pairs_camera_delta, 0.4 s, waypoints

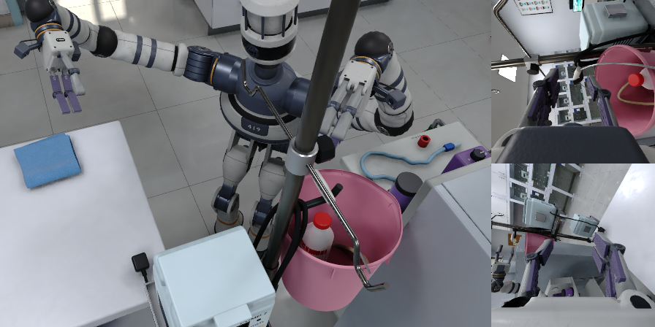R -375 -144 994, 40 90 -19, -53 39 75, 70. L 137 -40 729, -44 74 -50, 4 58 82, 49. Camera 1966, 8 -61 -78

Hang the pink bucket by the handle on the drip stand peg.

R: position x=+0 y=+0 z=+0 rotation rx=+0.0 ry=+0.2 rz=+0.3 | L: position x=+32 y=-80 z=+42 rotation rx=+0.3 ry=-0.1 rz=-0.2 grip=+26
